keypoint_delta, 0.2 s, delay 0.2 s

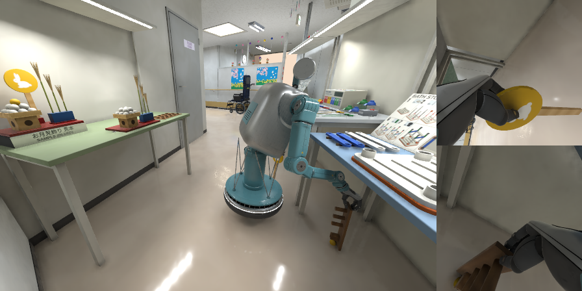R 776 699 746, 5 100 -1, 88 -5 -46, 6, tips 14 33 124, 22 53 125, 4 55 125. L 606 699 1463, -23 88 42, -86 2 -50, 4, tips 15 -35 125, 22 -54 126, 4 -55 126. Base. Camera 1036, -1 37 93, 100 1 0

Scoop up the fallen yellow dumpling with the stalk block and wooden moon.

R485497507495500503484502509t505528489i497477487m501490495 L500500500504499502496500498t500484495i499509497m501506497 B500500500
